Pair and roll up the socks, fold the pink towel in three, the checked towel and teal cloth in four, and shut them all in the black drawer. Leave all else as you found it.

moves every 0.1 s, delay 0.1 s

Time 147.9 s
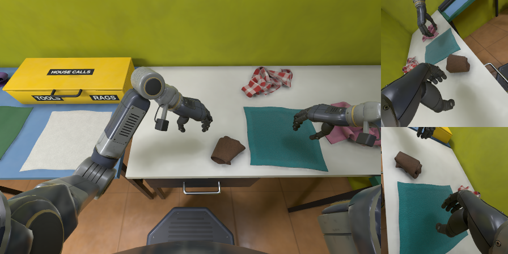C558 R598631325500600500429500571040t515519625i521575625m504574625r487575622l472577609e605610241 L503628327500600500400500493060t515491624i521416626m504415626r488415621l473414610e433621284 E500558

L516503494500509500500t500516500i500486500m500484499r500486500l500488496
L521504493500512500500i500491500r500490500l500490496
L523505492500514500500
L522507492501514500500
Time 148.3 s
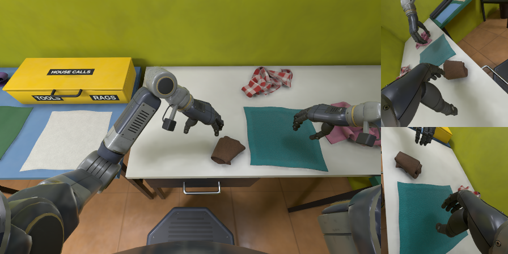C558 R598631325500600500429500571040t515519625i521575625m504574625r487575622l472577609e605610241 L512630324500600500401500510092t515507624i521400626m504400625r488400622l473401605e436619288 E500558

L520508492501514499500
L519509492500514499500
L519510492500514500500
L518510492500514500500
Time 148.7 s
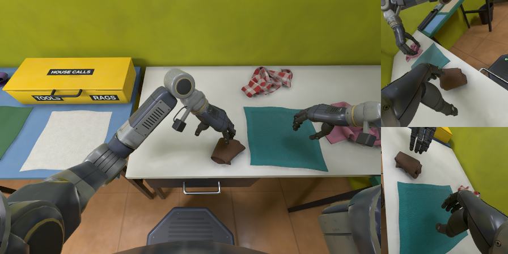C558 R598631325500600500429500571040t515519625i521575625m504574625r487575622l472577609e605610241 L520634322500600500404500529092t515507624i521400626m504399625r488399622l473401605e440617291 E500558

L517511492500513500500
L517512491500512499500
L517514490500511499500
L516516491500511500500
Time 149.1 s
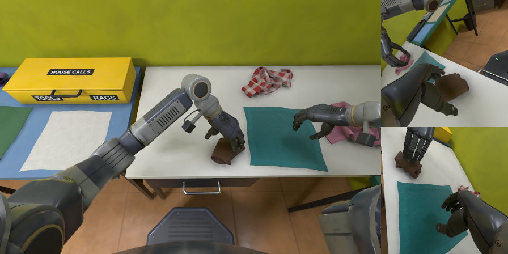C558 R598631325500600500429500571040t515519625i521575625m504574625r487575622l472577609e605610241 L529640318500600500413500549092t515507624i521400626m504399625r488399622l473401605e447614295 E500558

L512518493500510500500
L507519496500508499500
L502519497
L499517498501501500500
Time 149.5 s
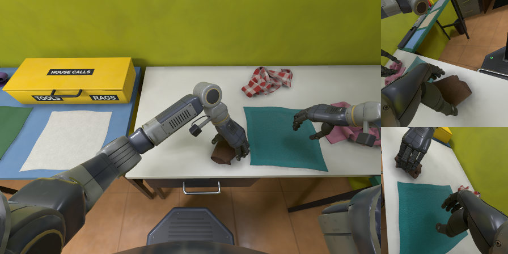C558 R598631325500600500429500571040t515519625i521575625m504574625r487575622l472577609e605610241 L532649316500600500419500558092t515507624i521400626m504399625r488399622l473401605e450614295 E500558

L499513499
L499508499
L499504499
hold
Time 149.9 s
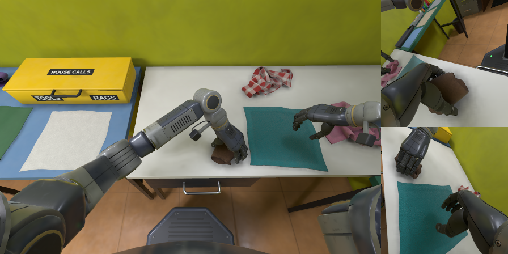C558 R598631325500600500429500571040t515519625i521575625m504574625r487575622l472577609e605610241 L532653316500600500419500559092t515507624i521400626m504399625r488399622l473401605e450615294 E500558

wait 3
Lt500495500i500503499m500505500r500504500l500504502
Lt500488500i500511499m500513500r500512500l500511504
Lt500488500m500513500r500512500l500511504
Lt500489500i500511500m500512501r500512500l500509502
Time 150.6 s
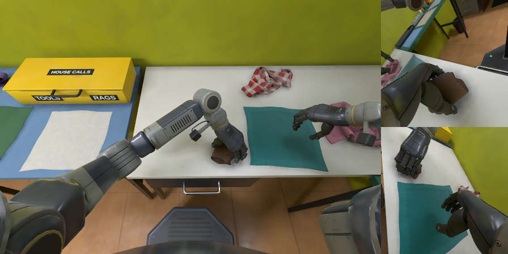C558 R598631325500600500429500571040t515519625i521575625m504574625r487575622l472577609e605610241 L532653316500600501419500558075t515498625i521408625m504408625r488408622l473409608e450615294 E500558

Lt500499500i500502500m500501500
Lt500491500i500506500m500502500r500506500l500504500
Lt500482499i500510500m500504499r500505500l500503500
Lt501477497i500512499m500507499
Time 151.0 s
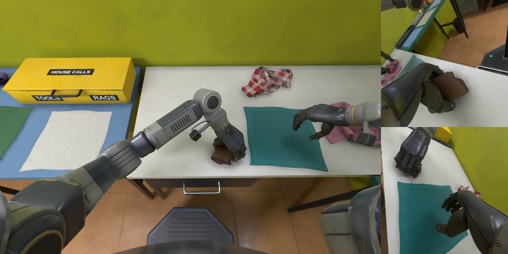C558 R598631325500600500429500571040t515519625i521575625m504574625r487575622l472577609e605610241 L532653316500600501419500558059t515490625i521416625m504414625r488417622l473416609e450615294 E500558

Lt501480496i500512499m500509499r500506500l500505500
Lt500489498i500509499m500509500r500509500l500509500
Lt500498500m500507500r500509500l500509500
Lt499502501i500503500m500505500r500508500l500508500
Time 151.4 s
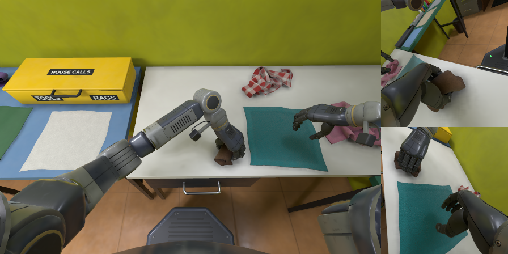C558 R598631325500600500429500571040t515519625i521575625m504574625r487575622l472577609e605610241 L532653316500600501419500558027t516469622i521429624m504425624r488425622l473424609e450615294 E500558

Lt499503501r500506500l500505500
Lt499503501r500505500l500504500
Lt500503501m500502501l500503500
Li500500501
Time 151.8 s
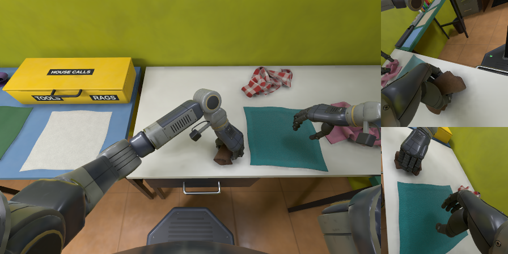C558 R598631325500600500429500571040t515519625i521575625m504574625r487575622l472577609e605610241 L532653316500600501419500558030t515474624i521431625m504428624r488432622l472431609e450615294 E500558

Lr500502499
Lt499500500r500503499l500502500
Li500501500m500501500
hold
Lm500501500r500502500
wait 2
Ll500501500
L498500501500499500500
L495500505500498500500
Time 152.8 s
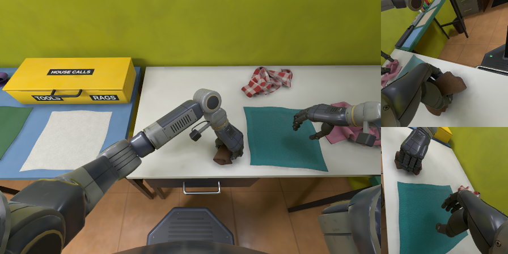C558 R598631325500600500429500571040t515519625i521575625m504574625r487575622l472577609e605610241 L532653316500600501419500558031t516476624i521431625m504430625r488435622l472434610e450615294 E500558

L490500510500495500500
L485499516500492500500
L481499520500490500500e487499501
L481499522500490500500
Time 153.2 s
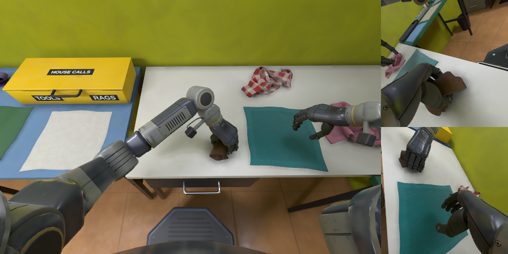C558 R598631325500600500429500571040t515519625i521575625m504574625r487575622l472577609e605610241 L527653323500600500413500549031t515476624i521431625m504430625r488435622l472434610e446616294 E500558

L481499522500490500500
L481500521500490500500
L481500521500490500500
L481499522500490500500
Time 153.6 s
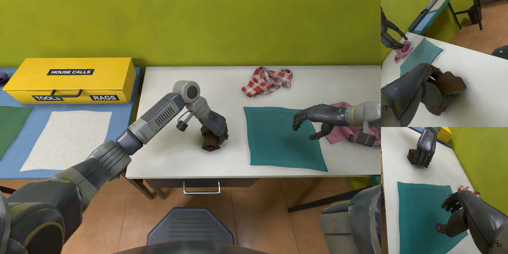C558 R598631325500600500429500571040t515519625i521575625m504574625r487575622l472577609e605610241 L520653331500600500407500537031t515477624i521431625m504430625r488435622l472434610e442616293 E500558

L481499522501490500500
L481500522501490500500
L481500521500489500500
L482499521500489499500
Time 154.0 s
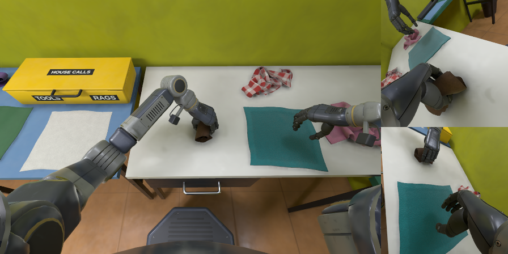C558 R598631325500600500429500571040t515519625i521575625m504574625r487575622l472577609e605610241 L512653342500600500402500522031t515477624i521431625m504430625r488435622l472434610e439616293 E500558

L482499522501489499500
L481500522501488499500
L481500522500487499500
L481499521500487499500
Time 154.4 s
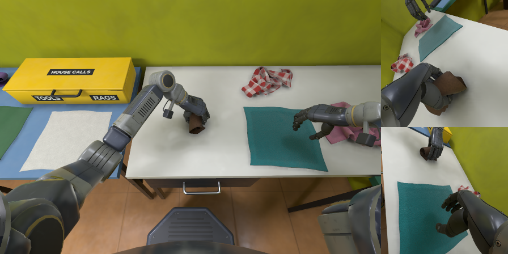C558 R598631325500600500429500571040t515519625i521575625m504574625r487575622l472577609e605610241 L503653353501600500400501502031t515476624i521431625m504430625r488435622l472434610e436615293 E500558

L481499522501487499500
L481500522501487500500
L481499522501488500500
L481499523501488499500
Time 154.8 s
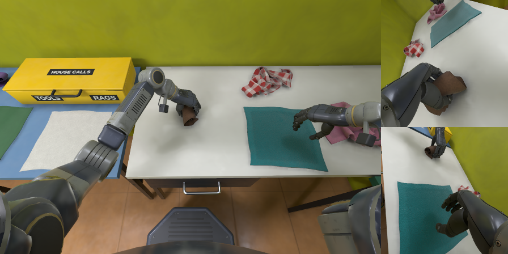C558 R598631325500600500429500571040t515519625i521575625m504574625r487575622l472577609e605610240 L495653363502600501402502482031t515476624i521431625m504430625r488435622l472434610e434615293 E500558

L481500523500487499500
L481500522500487499500i500501500
L482499521501487499500
L482499522501487499500
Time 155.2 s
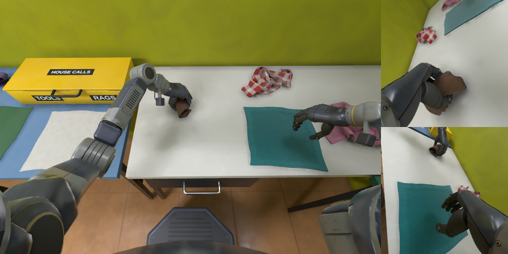C558 R598631325500600500429500571040t515519625i521575625m504574625r487575622l472577609e605610240 L487653373503600502407504463031t515477624i521431626m504430625r488435622l472434610e433613295 E500558

L481499522501487499500m500501500r500501500e495493506
L482499522501488499500
L482499521501488499500
L483499521501487499500r500501500
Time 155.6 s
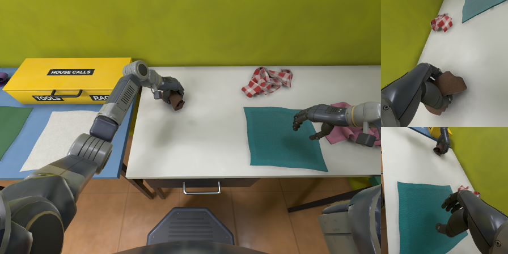C558 R598631325500600500429500571040t515519625i521575625m504574625r487575622l472577609e605610240 L481653382504600503415505448030t515477624i521431626m504431625r488436622l472434610e431611296 E500558

L483500521500487499500
L483499521501487499500
L483499521501487499500
L483499521501486500500
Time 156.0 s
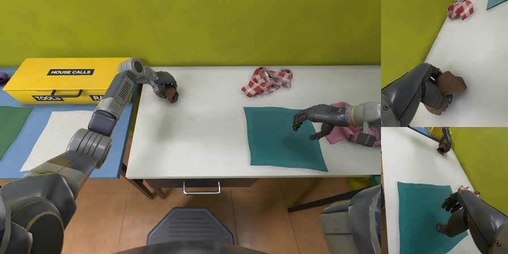C558 R598631325500600500429500571040t515519625i521575625m504574625r487575622l472577609e605610240 L473653393505600505428507431030t515477624i521431626m504431625r488436622l472434610e432607300 E500558

L484499521502485500500
L484499520502485499500
L484499520502485499500
L485499520502485500500
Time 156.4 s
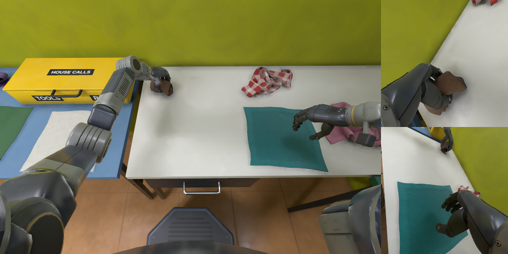C558 R598631325500600500429500571040t515519625i521575625m504574625r487575622l472577609e605610240 L466653402505600507444509418030t515477624i521431626m504431625r488436622l472434610e432605302 E500558

L485499520502484499500
L485499520501484499500
L486498519501485500500
L488498516502487500500
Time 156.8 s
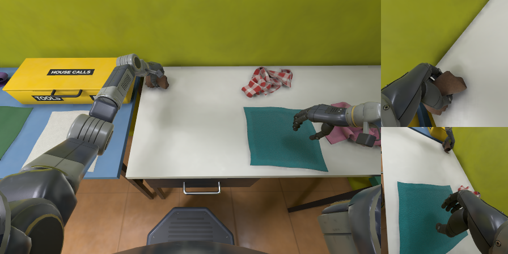C558 R598631325500600500429500571040t515519625i521575625m504574625r487575622l472577609e605610240 L460653412503599510467511406030t515477624i521431626m504431625r488436622l472434610e435599307 E500558

L490499513502489500500
L493499509501492500500
L495499505501495500500
hold
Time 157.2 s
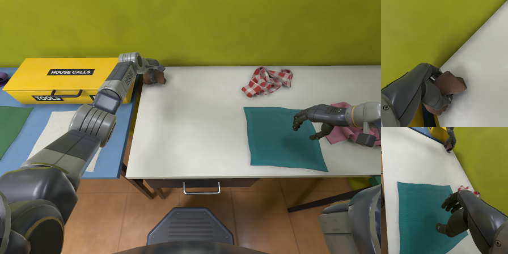C558 R598631325500600500429500571040t515519625i521575625m504574625r487575622l472577609e605610240 L456653417502599512479512403030t515477624i521431626m504431625r488436622l472434610e437596309 E500558

hold
L499499498500500500500
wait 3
Lt500500501i500499500m500499500r500499500l500499500
L500499499t500509502i500490502m500490501r500488502l499489501
Lt500523502i500476502m500475501r500475502l497474499
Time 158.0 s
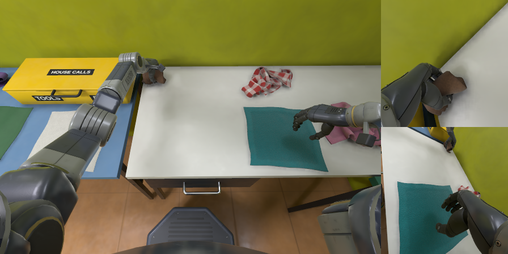C558 R598631325500600500429500571040t515519625i521575625m504574625r487575622l472577609e605610240 L456653417502599512480512403032t515477625i521430626m504430626r487435622l472433610e437595309 E500558

Lt500529499i500474500m500471500r500470500l498472496
Li500479498m500479499r500479499l502483495
L500499498t500511498r500485498l503490495
hold
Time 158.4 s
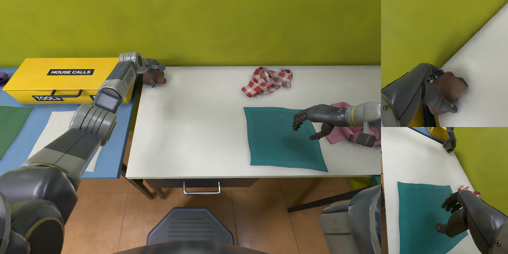C558 R598631325500600500429500571040t515519625i521575625m504574625r487575622l472577609e605610240 L456653417502599512480512403087t515505625i521403627m504402626r487405623l471407608e438595310 E500558

Lt500501500
L500499499r500499499l499495497
hold
L501499498
